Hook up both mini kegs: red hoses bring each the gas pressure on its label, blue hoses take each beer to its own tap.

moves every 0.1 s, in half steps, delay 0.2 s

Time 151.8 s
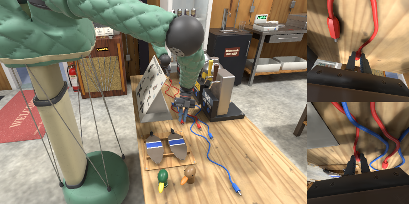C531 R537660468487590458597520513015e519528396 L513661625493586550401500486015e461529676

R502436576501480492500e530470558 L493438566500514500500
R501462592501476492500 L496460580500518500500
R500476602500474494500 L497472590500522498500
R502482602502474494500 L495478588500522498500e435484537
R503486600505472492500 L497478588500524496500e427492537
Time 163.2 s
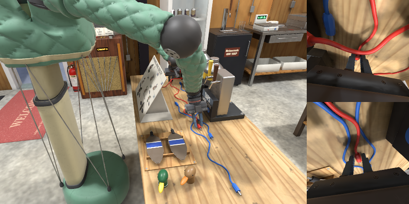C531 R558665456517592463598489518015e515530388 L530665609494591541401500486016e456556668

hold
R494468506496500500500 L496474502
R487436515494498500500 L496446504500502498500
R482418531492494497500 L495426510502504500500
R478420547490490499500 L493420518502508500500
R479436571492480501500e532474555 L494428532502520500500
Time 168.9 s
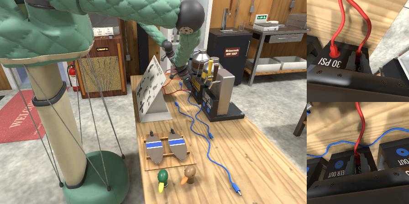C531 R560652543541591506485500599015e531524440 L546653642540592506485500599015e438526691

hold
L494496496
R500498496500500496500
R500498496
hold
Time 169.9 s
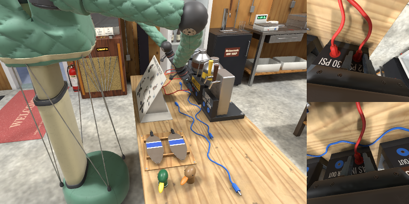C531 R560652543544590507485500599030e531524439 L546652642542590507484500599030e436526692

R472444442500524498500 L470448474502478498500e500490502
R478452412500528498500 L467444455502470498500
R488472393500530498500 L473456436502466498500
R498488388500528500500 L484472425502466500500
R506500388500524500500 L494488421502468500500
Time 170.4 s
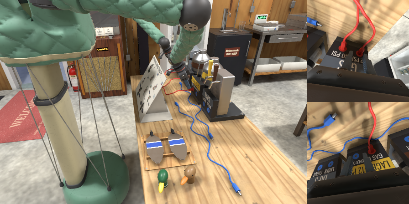C531 R554641528545589498504500600030e530518428 L540641635541590516466499594030e433524694

R510506386500522498500e481498432 L498498420502468500500
R508508386498522498500 L498504418502468500500
R508506390498522500500 L496504417504470500500e574536447
R508504390500522500500 L496502419504472500500e574536443
R508502388500522498500 L496502417502470500500e571540439
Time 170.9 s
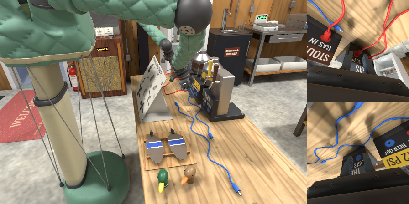C531 R557642494544589487529500596030e523517401 L538640611533589531437497577030e450533683

R508502388500522498500 L496502415502470500500e569542435
R510502390498520500500 L498502418502472500500
R512502389498520500500 L498504418502470500500
R512500393500520498500e453522430 L498504420502470500500
R512498391500520498500e449524430 L496504419502472500500
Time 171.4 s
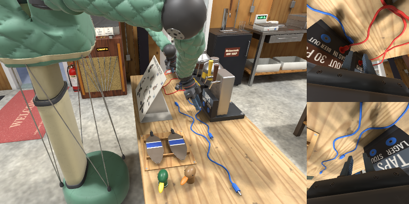C531 R560644463541588478548500588030e513515380 L538642588523589540417496556030e466544667

R510498386498522498500 L496502417502470500500
R512496395498522498500 L496502419502470502500
R512498393498524500500 L496504419502470502500
R512498395498524500500 L496504421502472500500
R512498393498526498500e472498470 L496504419502470500500
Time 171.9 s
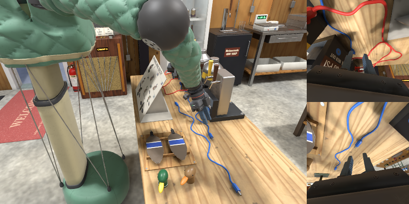C531 R564644433536588469565500576030e499516362 L538643565509588547405494530030e479555647

R512498393498528498500e476496474 L496504417502470502500e541530413
R514500393500530500500e480500478 L496504417502470502500e551506412
R512502393500532500500e481504483 L496502417500472502500e559484410
R512500395498532498500e485504487 L496502419500472502500e557474410
R512500395498534498500e489506491 L496502417500470500500e549484407
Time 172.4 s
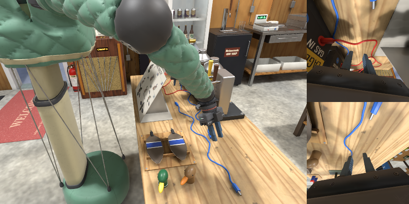C531 R568645402527588460583500555030e489515351 L537645542494587549400492502030e491558625

R512500397498534500500 L496502421500470500500e539492411
R512500395498536500500 L494502421500472502500e535494410
R511500403498534500500 L495502429500474502500e524504418
R508500418498528500500 L496500442500478502500e519502429
R504498444498520500500 L497500462500486502500e518488445
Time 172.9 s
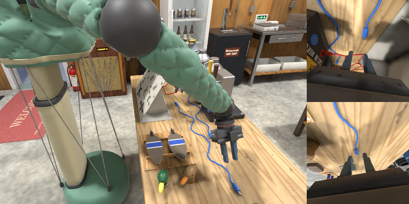C531 R572647373512587452597500525030e484515347 L536647520479586546404490475030e500555604

R500496472498512500500 L497498482e513488465
L498498496498498498500
hold
L498496504500500500500
hold
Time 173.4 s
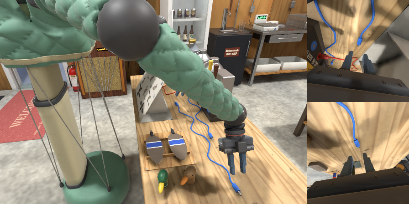C531 R573647365507587451599500515030e484515346 L537647514476586545406490468030e503553599

R498498500
hold
hold
R498494504
R498494506 L498498506
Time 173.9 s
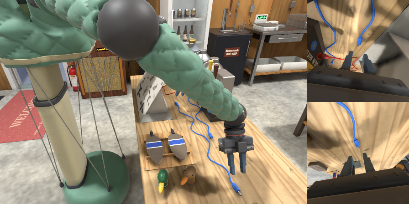C531 R573647365507587451599500515030e484515347 L537647514476586545406490468030e503553599

hold
hold
hold
R498520496500496500500 L492520503494500498495
R501542490500492500500 L487544507488498497500
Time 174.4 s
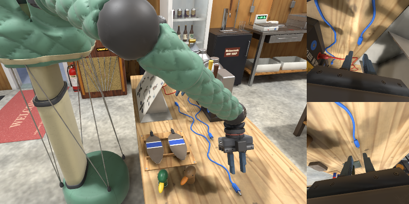C531 R574647365507587451599500515030e484515347 L537647515476586545406490468030e503553599

R501550490500490500500 L487554511488498497500
R501548490500490498500 L491550509490498495500
R500540494500494498500 L489540507492498495500
R498530498 L492530503
R496522502500498500500 L494524502
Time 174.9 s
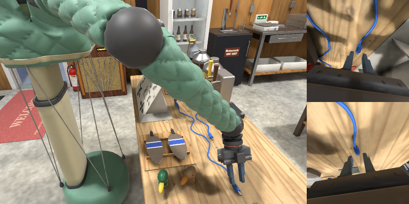C531 R574659363511587451597500522030e486521349 L534659516477590537406490468025e499559603

R496520500 L494520500
L496512500
R498500502
hold
R498494504500500500470 L498496504498500500475
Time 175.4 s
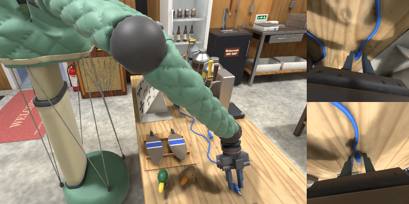C531 R574665362512587452597500523030e487525352 L534665516478591536406490468025e498562602

R498494502
hold
hold
hold
hold
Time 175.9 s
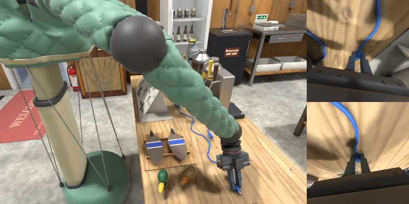C531 R574665362512587452597500523015e487525352 L534665516478591535406490468015e497562603

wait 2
R493462510 L504466506500504500500
R491430519e499470492 L509432513500506500500
R487416539500496500500 L510412523500512498500
R481422561498492500500 L511412537502522498500
R480444583498488500500 L514432557502536496500
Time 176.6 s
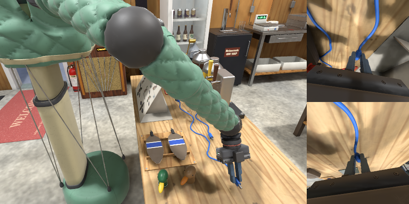C531 R573654367513587452597500525015e485518348 L536653519481591536404491473015e500555608

R480470601500486500500 L515458573500550496500
R482484609500484500500e540506535 L514476579500556494500
R482486611500482500500e541504537 L514482581501556492500
R480486607500482502500e541508539 L512488575500554494500
R480488607500480500500e541510541 L511492571498554494500
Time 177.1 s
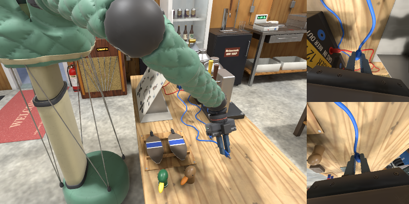C531 R568645394520586454592500538015e488515351 L540642538504591541402496518015e500539625

R482490611500472500500e543508543 L511494567496556494500
R482494613500464500500e543510545 L511496565496556494500
R484496613500456500500e541510545 L511500561496556496500
R484500609500448500500e539508545 L514502557496554496500
R486504605502444500500e537508545 L512504555494554496500
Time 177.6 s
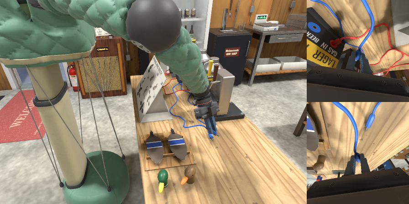C531 R564644424532586461577500564015e497516360 L544642556528591530425502566015e493527643

R488506603502442500500 L512506555494556496500
R488508601500442500500 L510514553494558496500
R489512597500442500500e518532529 L509522547494554496500
R495514590500440500500e514534527 L505526536494544496500
R500518580500442498500e512532525 L502526526494532498500e476514522
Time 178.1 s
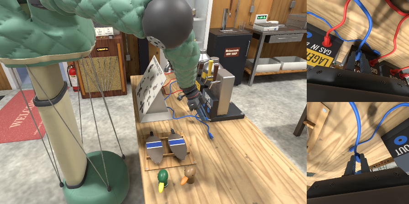C531 R561646450547586481537500593015e504517367 L547645569541591509464507593015e484521657

R503516572502448498500e508532523 L503526518496518498500e477536518
R502516560502454500500e512524525 L501526512e490536503
R505512546500468500500e520512530 L500514506500502500500e503520490
R505506535500484498500e522508534
R504504526
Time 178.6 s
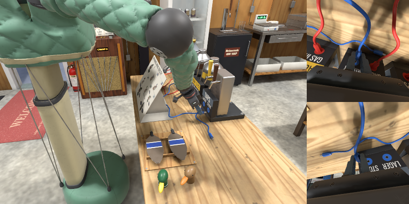C531 R562651471550586506487500599015e506524373 L549653575543590497485511598015e476525664

R504502522500498500500
R501500516
hold
hold
hold
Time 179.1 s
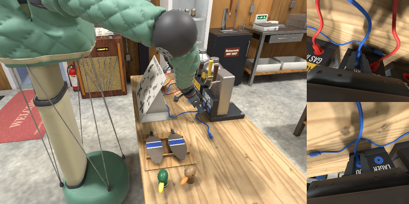C531 R564653476550586508484500599015e509525377 L549653575543590497485511598015e476525664

hold
hold
R498498498 L498498498
hold
R498498498
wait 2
R506496502 L506496502
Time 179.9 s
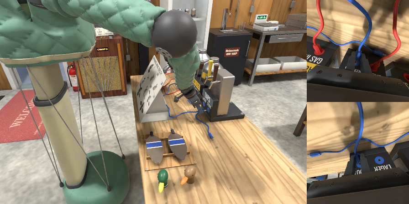C531 R564653476551586508484500599015e509525376 L549653575543590497485511598015e476525664

R514496503 L514494503
R516496503 L514496503
R514496505 L512498505
R512496505 L512498503
R512496503 L510496501
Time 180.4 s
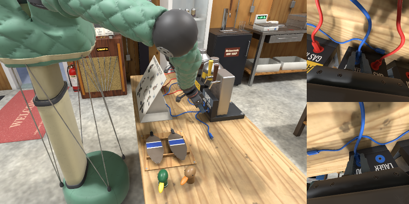C531 R567653476550586508484500599015e509525378 L552652575543590497485511598015e477525663

hold
R506496500 L506496502
hold
hold
R512496503 L512496503
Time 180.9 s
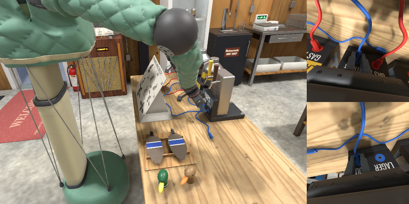C531 R568653476550586508484500599015e510525379 L553652575542591497485511598015e478524663

R522496504 L522496504
R526498504 L526496504
R528498504 L528496504
R534498505 L536496507
R540498505 L540498507
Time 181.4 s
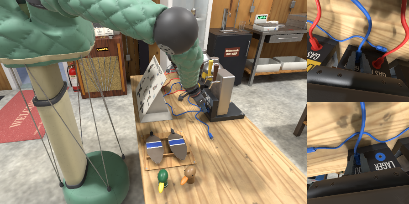C531 R570652477549587508484500599015e511524380 L554652576541591497485510598015e480524661

R534498505 L540498507
R534498505
hold
hold
R516498501 L514496503
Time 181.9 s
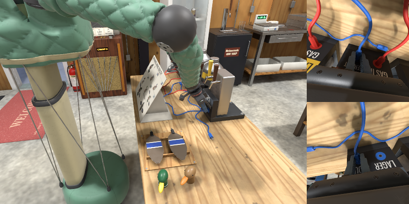C531 R571652477548588508484500599015e512524382 L556652576540592496485511598016e481523660

R502498500501500492515 L500498500503500490515
R498498500 L498498500
hold
hold
hold
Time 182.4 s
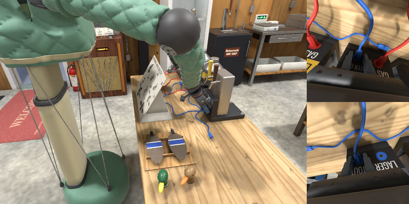C531 R572654477550587507484500599030e512525380 L557653576542591497485510598031e479525662

L492492499
R494492498502502500500 L492492499500498500500
R486474495502510500500e504490502 L488480499500496500500e509492493
R475452486502520500500 L482464497500492500500e504484500
R468448472502534500500 L473448492500484498500e500486504
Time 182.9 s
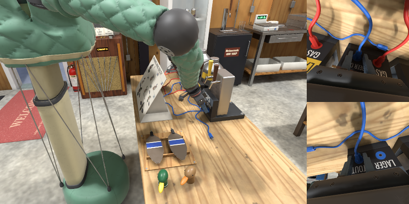C531 R569650476551586507488499599030e510524378 L555650576544590498483510598031e478523663

R465458453502548500500 L465438485502476498500
R476482444502552500500 L472452476502466498500
R489506439504554498500 L482474467502460498500
R496518440504556498500 L491494463502458498500
R498520442504554498500e498526506 L497502464504458498500
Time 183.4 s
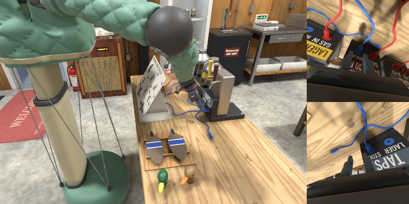C531 R563643464550586487530496595030e504525370 L548639570544589511459510591031e479523662

R498512446504556498500 L495506462504456498500
R496502452504554496500 L495504464504458498500
R497494458504554494500 L493502463504458498500
R501492462504554494500 L491500465504458498500
R507494462504554494500 L491502463504458498500
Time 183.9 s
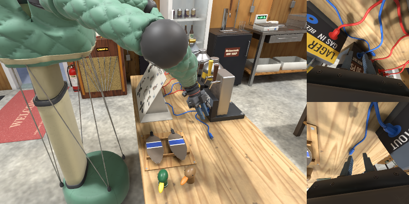C531 R563646449540586468574491567030e501530368 L548640560536588531426507567031e488533648

R511500465504548496500 L493504465504458500500
R508502473502536496500 L492504467502460500500
R507500482500526498500 L494502467502464500500
R502498494500514498500 L494502477502474500500
L495500486502482500500
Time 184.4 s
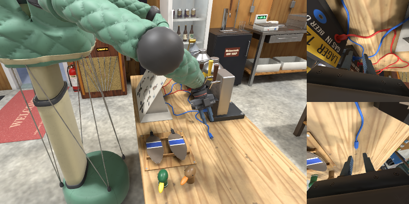C531 R566647440527586457594486532030e500534368 L546642550522587545406506534031e494542634

R496496502 L494498494
L496496500500498500500
hold
hold
hold
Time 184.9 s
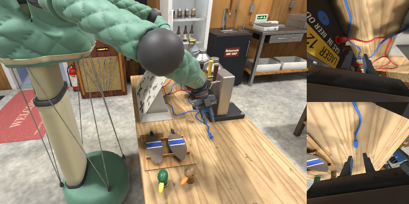C531 R566647440527586456594486530030e500534368 L546642548518586547404505526031e495544631

hold
L498498502
R496496504 L498498504
hold
R498496504
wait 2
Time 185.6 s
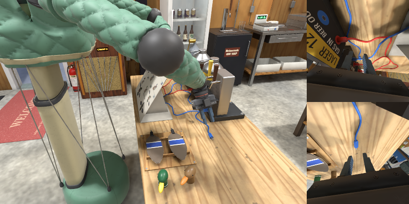C531 R566647440527586456594486530030e500534368 L546642548518586547404505526031e495544631

R502520494502502502495
R507544488504502502500e507520519
R507552486506504500500
R509548489506504500500
R505540492
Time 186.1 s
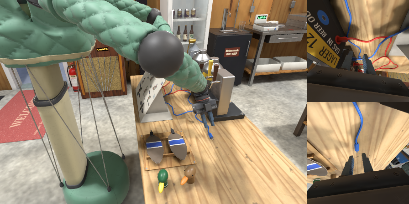C531 R568655438525587458595486528025e500537369 L546642548518586547404505526031e495544631

R502528498502500500500
R502522502
R502520502
R500512502
hold
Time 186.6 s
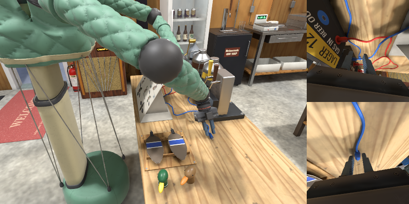C531 R569664437524588460595486527025e500541371 L546642548518586547404505526031e495544631

hold
R498494502500500500475
hold
hold
hold
hold
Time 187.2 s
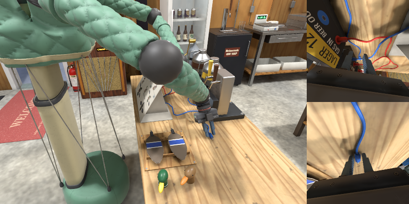C531 R569665437524588460595486527019e500542372 L546642548518586547404505526031e495544631

hold
R492470499
R486442497500498502500
R477432488
R466436475498498504500
R449450456498500506500e479468462
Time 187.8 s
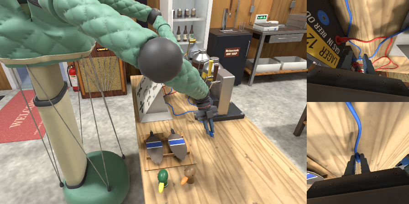C531 R568657437524589460595487528015e498537367 L546642548518586547404505526031e495544631

R436468439497502508500 L498498498
R435476425497504508500 L501500484500496498500
R442482419498504506500 L502502468500492496500
R456486413498504506500 L501504454498490496500
R471486408498504506500 L504506444498490496500
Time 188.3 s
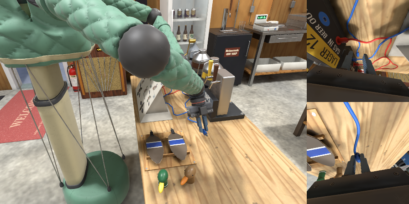C531 R553647421519589458596492527015e485528351 L546642545517586548403506524031e496546627

R487486405498504504500 L504506440498490494500
R499490402498504502500e466478469 L504506440498488494500
R503490402500504502500 L503508438498488494500
R505488402500504502500 L504506440498488494500
R505488400498504502500 L504504444500488494500
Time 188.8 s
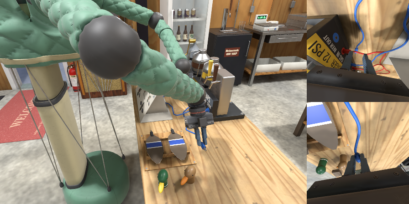C531 R549645397514589457597496524015e474523341 L548644531516586548402510515031e499550616

R503490402498502502500 L502504450500490494500
R505490404500502502500 L499504460498494496500
R505490410500504502500 L500502472498496498500
R504490424e494492496 L499500488498496498500
R502492448
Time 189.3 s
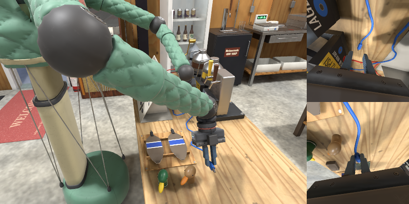C531 R551643366510589456598499520015e460518332 L549647515516585550401515505031e501555600

R500492474498500502500
L500496502
R498496502500500500500
hold
L496500500500500500495
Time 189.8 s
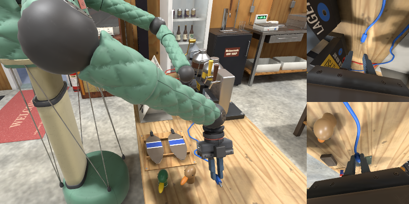C531 R551643356509589455598500519015e458516330 L549647514515586549401516503031e501556600

L496520498496502506500
L496544496491504511500
L496554494489506513500
L496552494487506511500
L498542496491504507500
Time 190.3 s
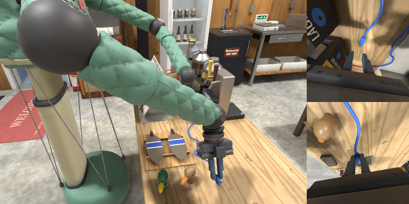C531 R551643356509589456598500519015e458516330 L549654513511588546401510505026e500560599

L498530500496502504500
L498524500
L500522502
L498512502
hold
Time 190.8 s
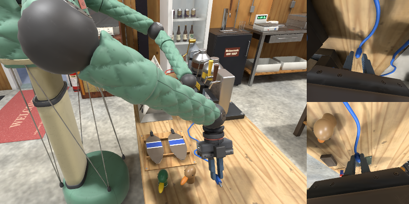C531 R551643356509589456598500519015e458516330 L549664512508591541400505507026e498564597

hold
L498496502500500500475
hold
hold
hold
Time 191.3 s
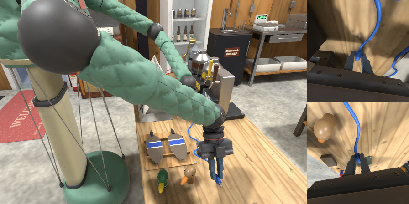C531 R551643356509589456598500519015e458516330 L549665512508591541400505507016e498564597

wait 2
R510500533 L500468506500504500500
R523504564 L503436512500510500500
R534506587498498500500 L509418519498522498500
R535508597498496500500 L508418523498534498500
R531508601498494498500 L508440527500542496500
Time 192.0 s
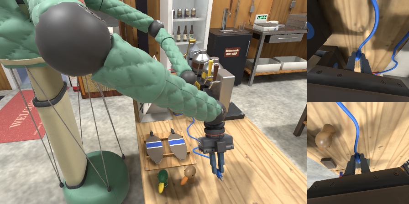C531 R556644368509589455598500520015e467519335 L550654514512591539402506516016e500557603

R527506600498494498500e572524556 L508466525500550494500
R518502602500492498500 L508480521498554494500
R512500605500490496500 L506484521496554496500
R502500606500490496500 L506488521494552496500
R498496608502488496500 L506490521494552496500
